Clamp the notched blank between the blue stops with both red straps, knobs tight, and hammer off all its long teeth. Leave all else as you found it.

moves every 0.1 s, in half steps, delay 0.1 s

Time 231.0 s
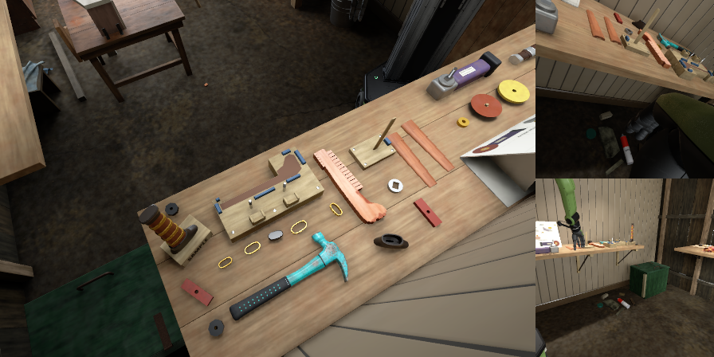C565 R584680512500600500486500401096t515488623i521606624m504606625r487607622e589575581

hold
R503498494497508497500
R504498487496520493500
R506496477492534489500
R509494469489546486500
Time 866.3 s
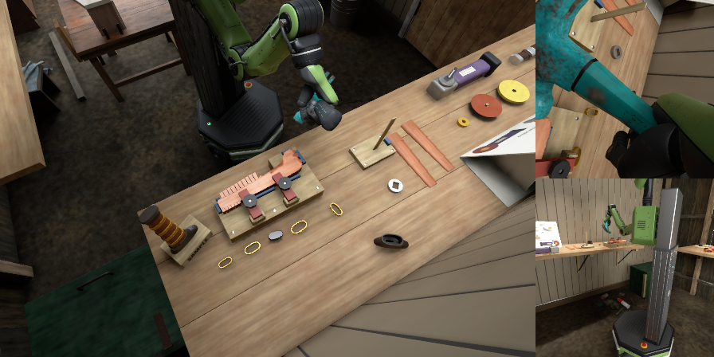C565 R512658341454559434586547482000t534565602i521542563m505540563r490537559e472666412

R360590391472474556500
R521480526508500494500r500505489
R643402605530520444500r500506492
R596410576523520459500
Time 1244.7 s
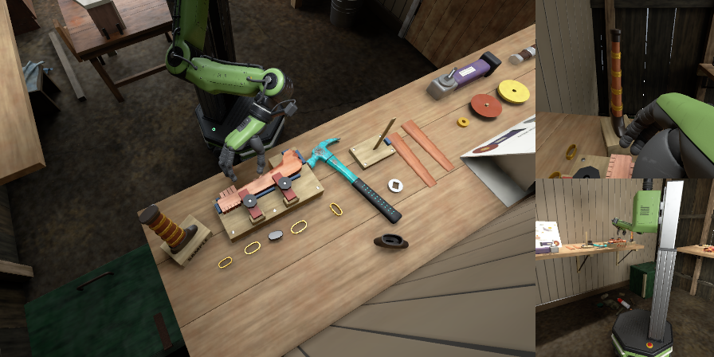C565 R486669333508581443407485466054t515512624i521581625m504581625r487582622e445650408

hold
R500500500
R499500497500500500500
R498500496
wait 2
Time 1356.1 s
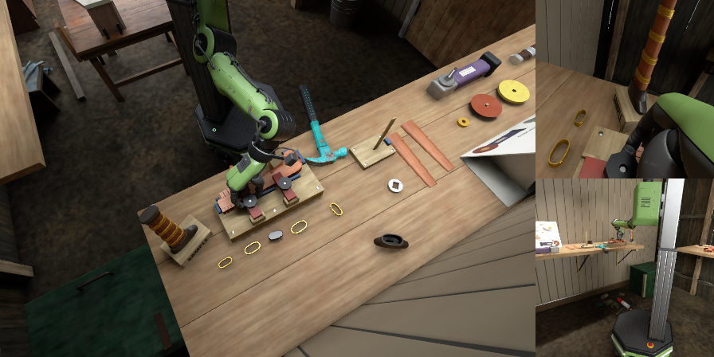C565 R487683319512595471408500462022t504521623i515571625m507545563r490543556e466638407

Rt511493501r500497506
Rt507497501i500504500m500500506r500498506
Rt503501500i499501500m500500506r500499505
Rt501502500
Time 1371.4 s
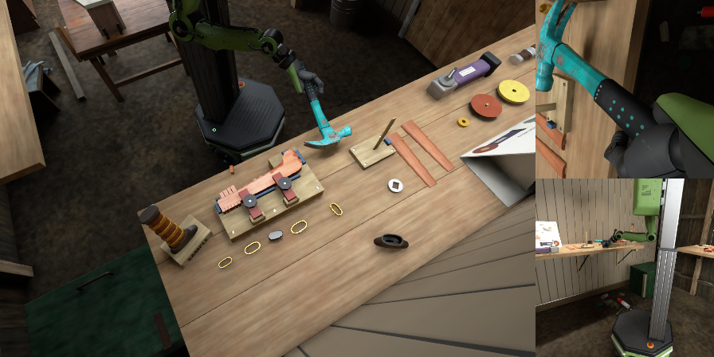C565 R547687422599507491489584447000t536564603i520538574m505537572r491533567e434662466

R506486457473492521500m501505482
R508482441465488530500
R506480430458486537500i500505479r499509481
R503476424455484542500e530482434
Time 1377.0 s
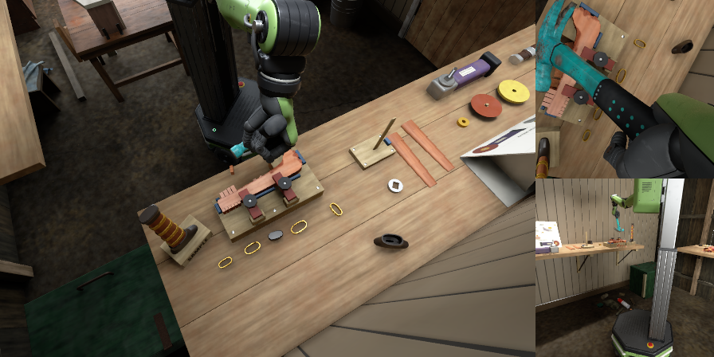C565 R490620316432556453566575495000t536563603i520536572m505535571r491532566e480592401

R500542504e500546500
R499550506i501506479e500552500
R499554506e500552500
R497552508e500550500
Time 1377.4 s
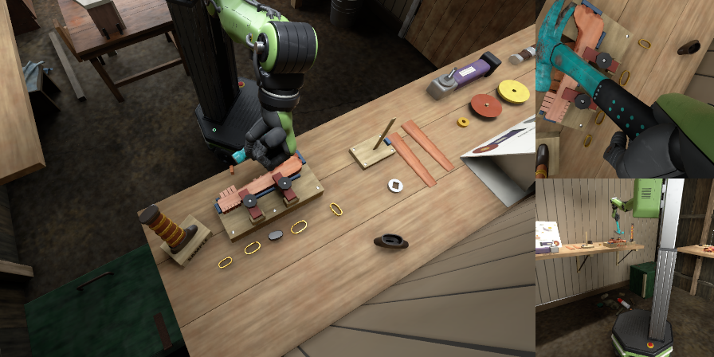C565 R490630316432556453566575495000t536563603i520536572m505535571r491532566e480602401

R499546506r499510480e500548500
R499540506i500506479e500548500
R499530506e498544499
R497514508e498528499
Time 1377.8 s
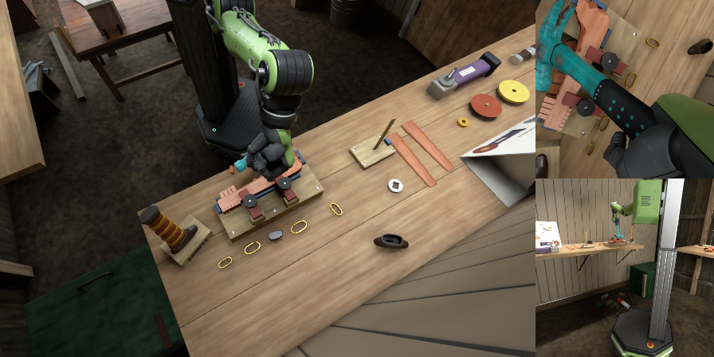C565 R490641316432556453566575495000t536563603i520536572m505535571r491532566e480612401

Re498512499
hold
Re500498500
Re500508500
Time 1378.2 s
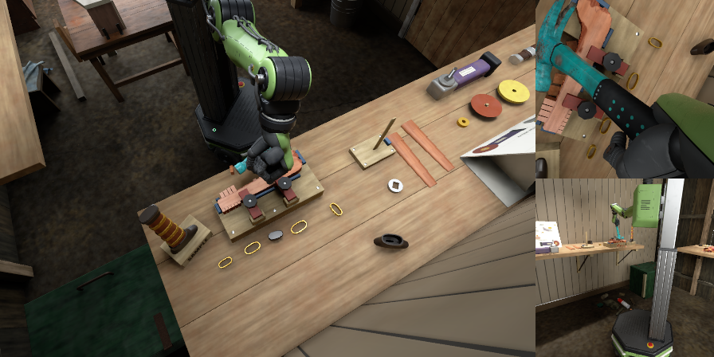C565 R489641316432556453566575495000t536563603i520536572m505535571r491532566e480611401

R501502506
hold
R499494506504502500500
R533466530508510491500i499506479e514492504
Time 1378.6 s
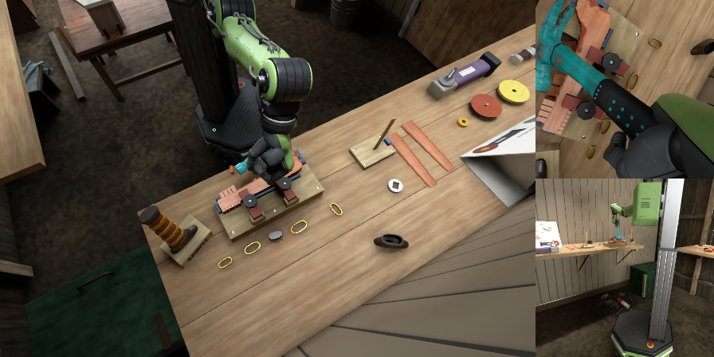C565 R490642316432556453566575495000t536563603i520536572m505535571r491531566e481610401

R586422563513520472500
R620386594517528461500e557462514
R622362607518532460500
R561474550511504490500
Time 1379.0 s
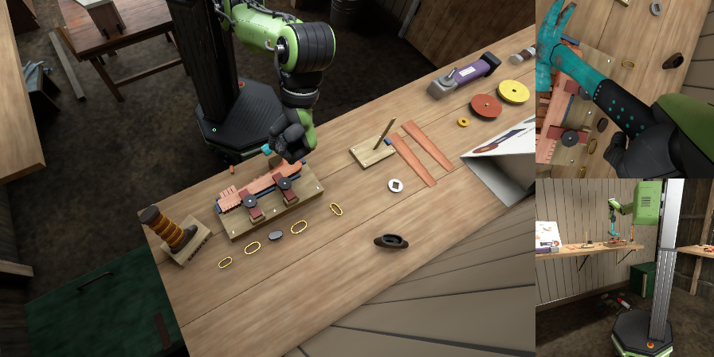C565 R508627329438571466578562488000t536563603i520536572m505535571r491531566e491603404

R475644449497462531500e487568501
R366728371483436565500e429622489
R276666334470432578500e380602481
R328554390479456553500e407542486
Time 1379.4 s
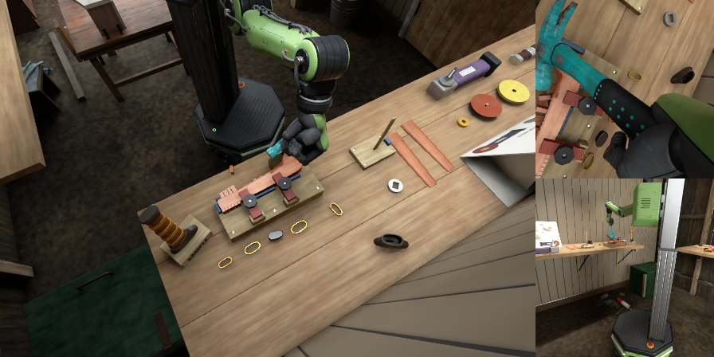C565 R503647321435557450566575499000t536563603i519536572m505535571r491531566e486616404

R519478526508502495500i500507480e512486503
R646440599524532458500t498504498e576456515
R596428576521530471500t497504498e546456505
R474438515508514498500t497505498m501506484e483470489
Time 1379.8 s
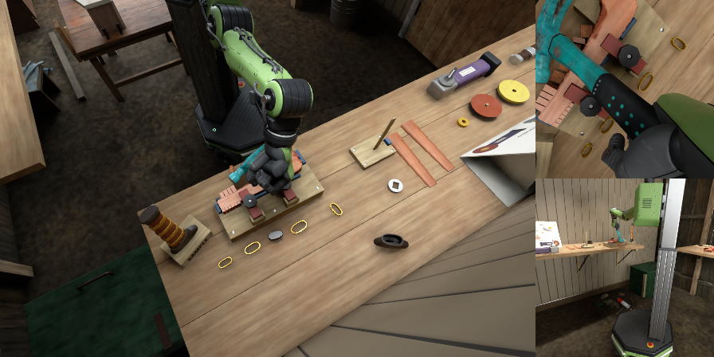C565 R500648318435556448565576501000t537561604i518534570m505535568r490532565e485615403

R429464486t497505497e467484489
R454490490t497506497m502506484e486494496
R494500501t496506497i502508483e497502501
R513496510505500503500t496507497r500510481e500500500
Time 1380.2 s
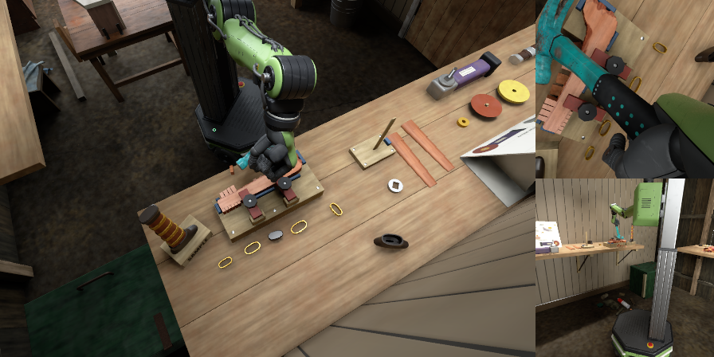C565 R490643316433555450564577499000t536561604i518534570m505535568r490532565e481614402

Rt496507496
Rt497508496i503508483m502507485e500498500
Rt497508495i503508484e498506499
R497502501t497509495
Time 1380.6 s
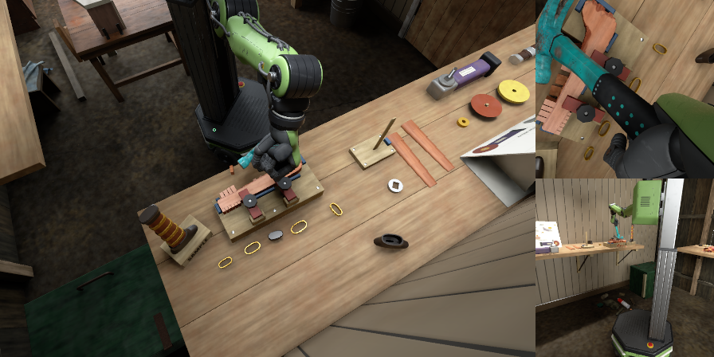C565 R492642317432553450563578498000t535562604i519534570m505535568r490532565e481612402

Re500502500
R522482518508506495500t496509495i503508485
R572450559513522480500t496510494m502507486e535486508
R620410594516538463500r501510481
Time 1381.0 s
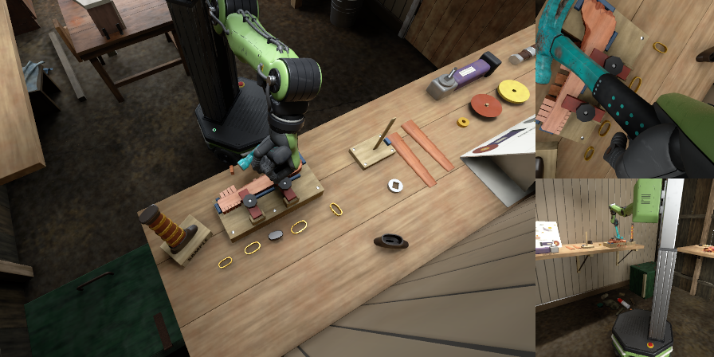C565 R495641318432556452564577498000t535563603i519535570m505535568r491532565e484607403

R638390619521546459500t496511493
R598414589517532473500
R491538485498486511500t496511493
R381652378477446547500t496511493i503508486
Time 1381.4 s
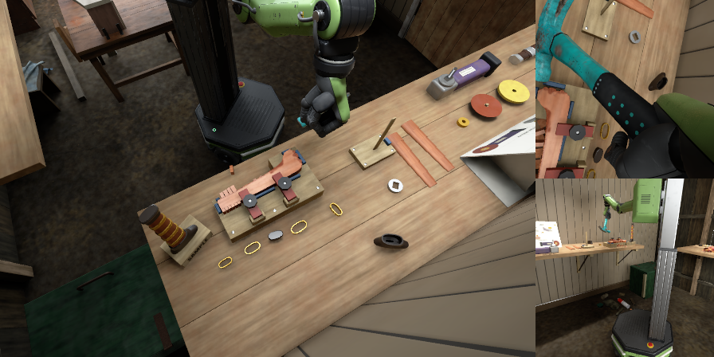C565 R518625337437573472578561486000t535564602i519535570m506536569r491532565e494603406

R299676331471432569500e390598480
R264634335470434574500t496511493m501506486
R374548426487466539500
R557452541510510485500t496512493m500506485
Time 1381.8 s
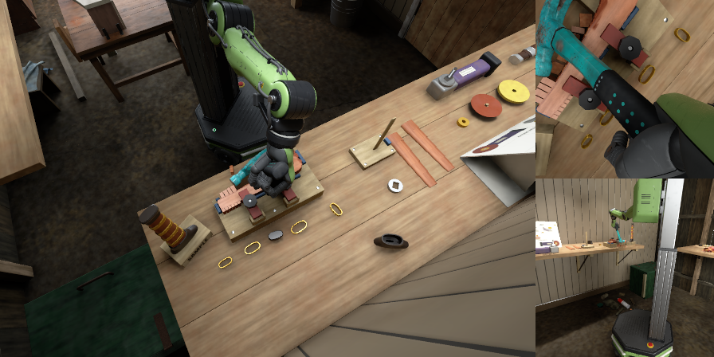C565 R485655308433538436551586498000t536564602i521536571m507537570r492533567e477619403

R670416613526540450500r500509481
R591418580523534470500t497511493
R480450525514516497500e492474490
R435476495508504505500
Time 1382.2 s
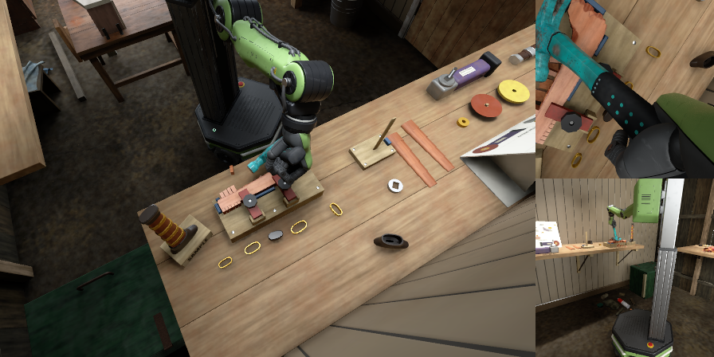C565 R499643319432552449562578496000t536565602i520536571m506537569r491533566e483611403

Ri501507485m500505486r499508480
R491496499t497510493
R510496511
R525480528505506496500
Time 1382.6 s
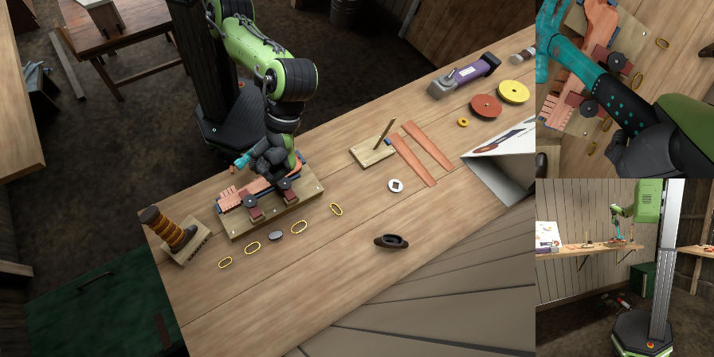C565 R491643316431552450561579497000t536565602i520536571m506537569r491533565e481612402

R568450557510520480500t497510493
R613422583515532465500e559468515
R636400599517538458500r499508480
R599430576515524472500e550480515
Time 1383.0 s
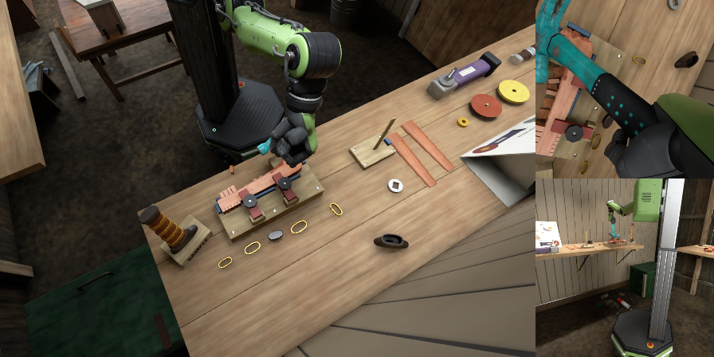C565 R508633329434565462573568489000t536566601i520536571m505537569r491533565e491606405

R490540478496482510500m500505485r498508480e490530501
R377658383481444549500e430586487
R293672333473432573500e387584481
R260626337473436577500e373558484
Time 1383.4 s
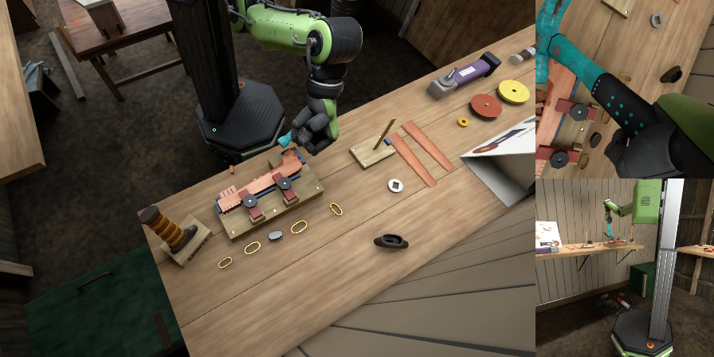C565 R502646319434551445563577495000t536566601i520536571m505537569r491533565e481618404

R373540428489468540500e433518494
R555460540508508486500t497509494r499508480e524482508
R677420613526538450500e589458516
R607420590526534469500e553454505
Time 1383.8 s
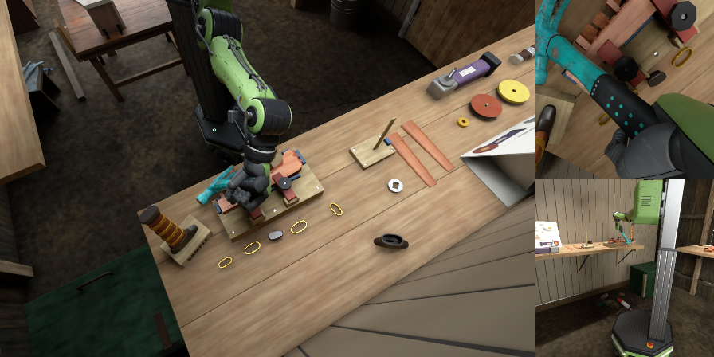C565 R487652309435539435553585498000t537566601i519534574m504535571r489532565e479619403

R523444554525524487500i503509482r501510481e519456495
R467464512t498506496m502506485e492466490
R468488499e493482496
R483502494507504500500t497505497e497492501
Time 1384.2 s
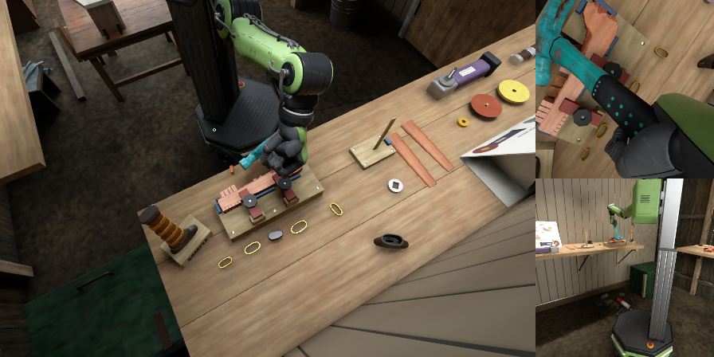C565 R496642319432550447560580498000t537568599i520536571m505536569r489532565e482614403

R498500499r501509481e497494501
Rt497504498e499498502
R504492512
Rt496503498e500498500
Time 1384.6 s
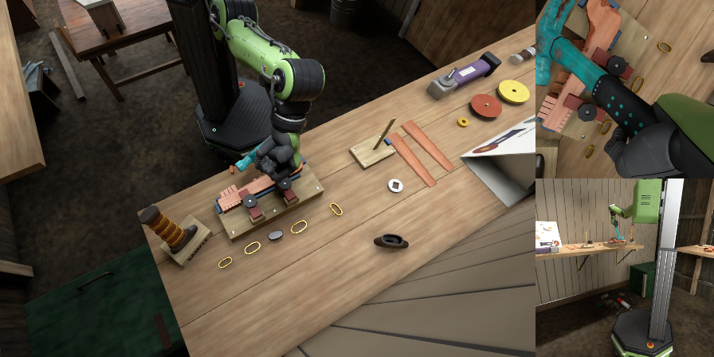C565 R493643318431550448560580498000t538568599i520536571m505536569r490532565e481613403

R515488514508504495500t496503499r502509481
R569460552514518481500
R623420591520530468500i502507483
R639392617525536464500t496503499e574448521
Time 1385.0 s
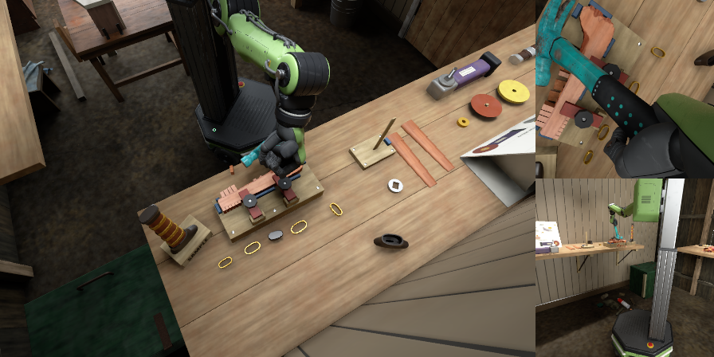C565 R502639324432559456567574496000t538567600i520536571m505536569r490532565e488607404

R601420591519524474500r502510481
R500538488500486504500t496502499
R405650384479452537500r503510481
R313670335469436561500
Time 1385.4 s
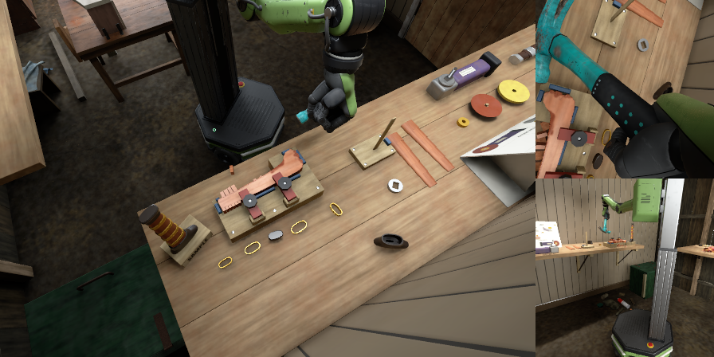C565 R518630336436568463574567494000t538566601i520536571m506536569r490533565e494605406

R256616333467434576500
R361532420483464542500m501505484
R562468544511510483500t496504498r501510478
R668440605528538451500t497505498i501507482r501509481
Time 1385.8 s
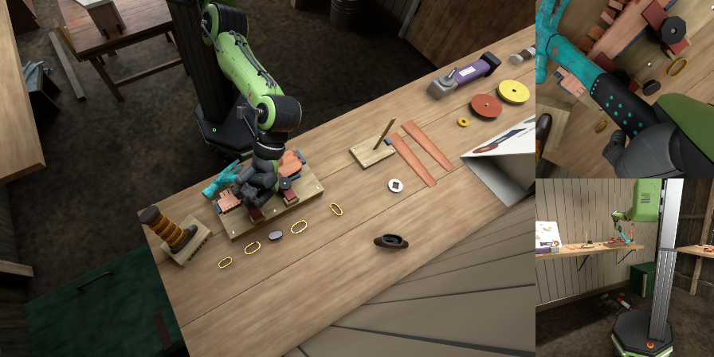C565 R482654306436533431546589500000t537564602i520536571m506537569r492533565e478617403

R580426569523530474500
R469442516513514501500
R435470495t497506497m500505484e476492490
R463492495
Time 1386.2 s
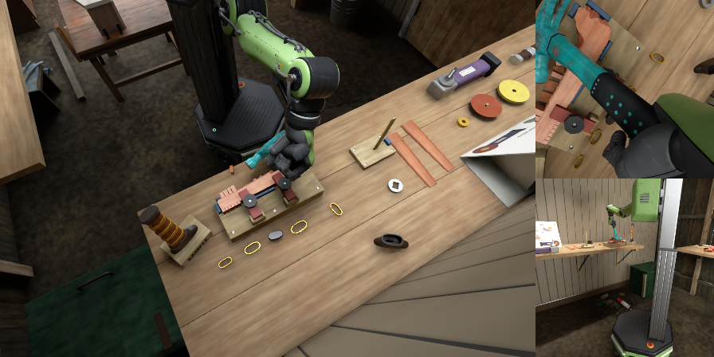C565 R496643318432550446560580500000t537564603i520536571m506537569r492533566e482610403

hold
R512490507t497506496
R535478531509508494500t497507496r500509480
R582446568515524476500e543482510
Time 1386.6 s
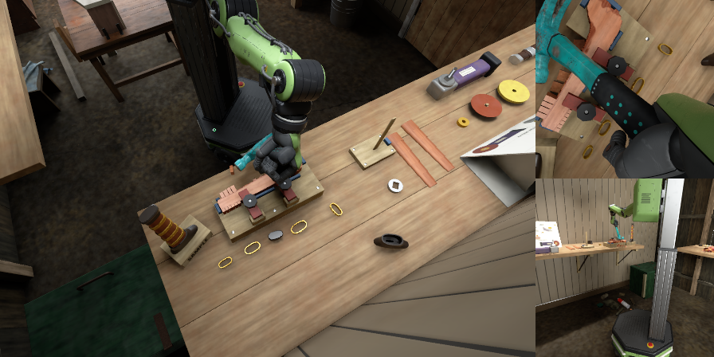C565 R495643317432551447560580500000t537564602i520536571m506537569r492533566e483610403

R629416600519536462500t497507496
R645396619524538461500r499508480e577460524
R590436571514518478500e546478517
R474560462493478515500e480544497
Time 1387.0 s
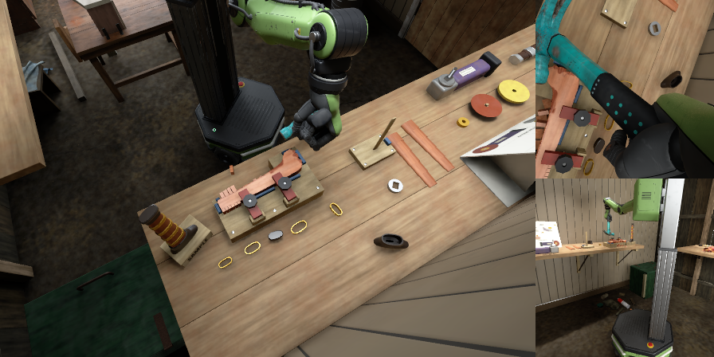C565 R521628337437570466576564492000t537564602i520536571m506537569r492533566e496605407

R365654361475444548500m500505483e419580482
R281666322470432571500t497507495e379584478
R264618342472438575500r498508480e371558483
R424520459494480525500e458510495
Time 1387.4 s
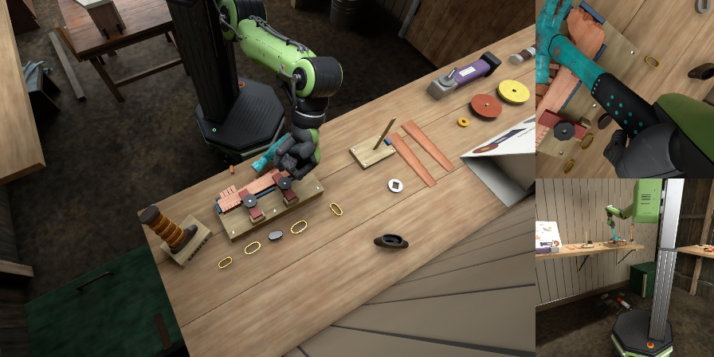C565 R491654310436539434552586500000t537564601i520537571m506537570r492533568e477620403

R615436572514522466500t497508496i500506483m499505483r498508480e556468512
R655412606526540455500e580450512
R542424557519528484500e523454498
R450462511513512506500e481472488
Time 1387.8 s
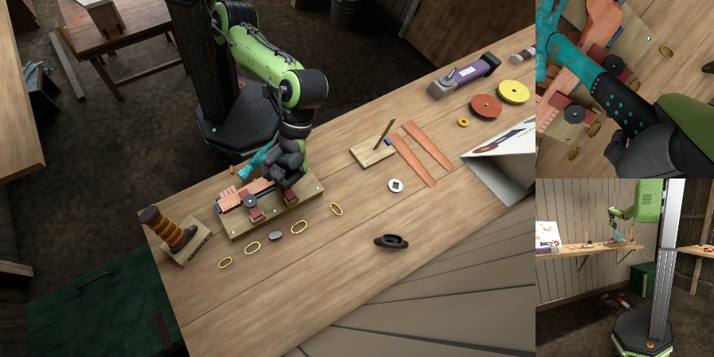C565 R503646319435550443561579500000t536565602i519536571m505537569r491534565e484614404

R445486494e483486494
R474500493508502503500e494494498
R501500503i502507483m501505484e500496500
R511492512e500498500
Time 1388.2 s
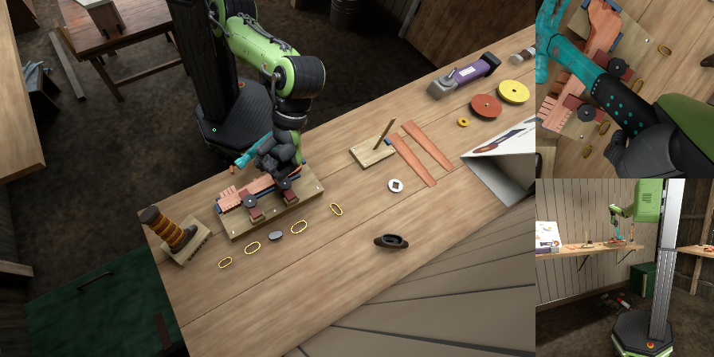C565 R493644317432550446560580500000t537565602i519536571m505537569r491533565e482612403

Re500498500
R496490510t497509495
R531462529510516485500e520480503
R587414564513538464500e545462507
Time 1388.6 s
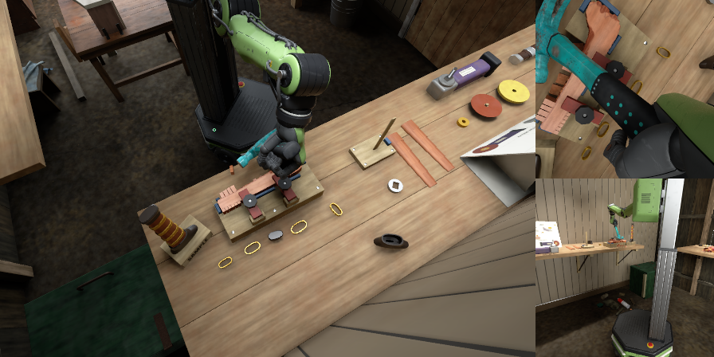C565 R495642319432550447560580500000t537565602i520536571m505536569r491533565e483610403

R622372600516552451500
R615348610518556452500
R541462540508516484500i502507484e522486507
R445630430493460531500t498509494m502505484e469570497
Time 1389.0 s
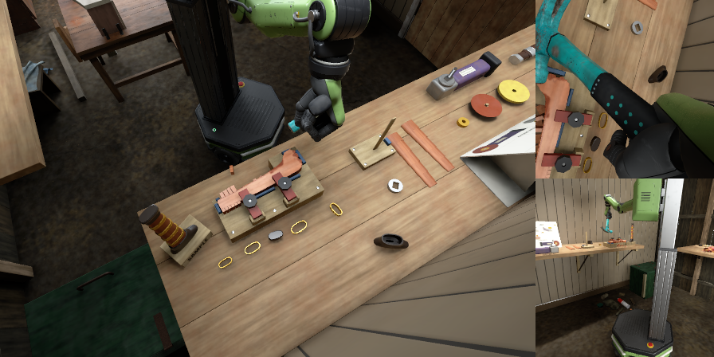C565 R518619337438573472579559481000t537565602i520536570m505537569r491534566e494601406

R352714353481432564500e419606487
R297674335475432574500e389584485
R315598377476448561500t497509494e401548488
R471496494498490511500e486498500
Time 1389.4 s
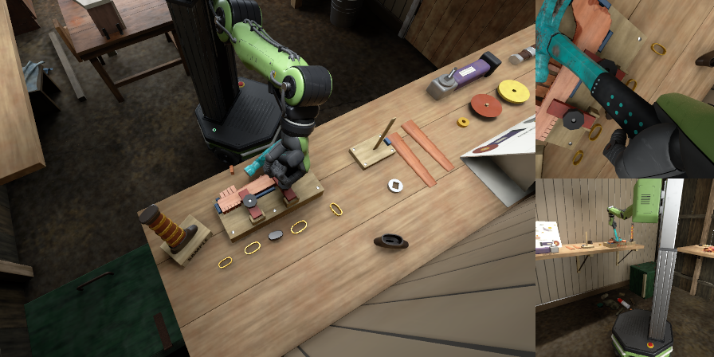C565 R493652312433543440556583497000t537565602i520536571m506537569r491533565e480617403

R631424589519530462500t496509495e566462511
R646410603528540456500t497509495m500505483e575448509
R522442544519526488500e512460496
R428476498511510509500e472480487
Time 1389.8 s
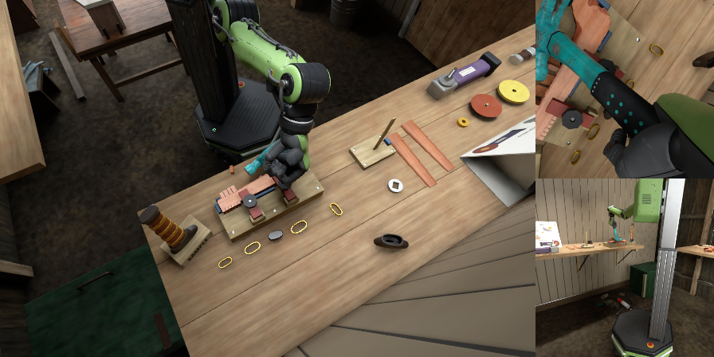C565 R502644320433553448564577496000t537565602i520536571m506537569r490533565e484612404

R430492484507504507500i501506484e476490492
Rr500508481e492496497
hold
Re502498501
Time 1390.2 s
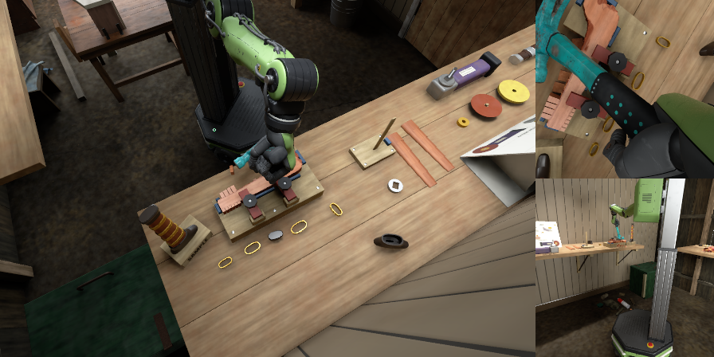C565 R491643317430552451561579495000t538565602i520536571m506537569r490533565e481611403

Re500504500
R495496508r501509481
hold
hold
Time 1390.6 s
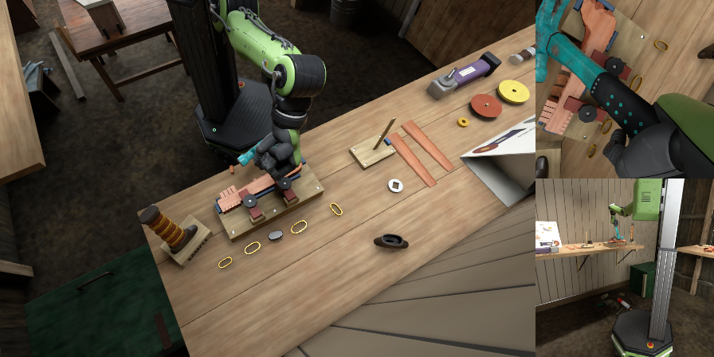C565 R493642318429551451561579495000t538565602i520536571m506537569r490533565e481610403

R536462525507510488500
R586408559509524470500
R618364583513534456500e557442510
R616348594515534453500
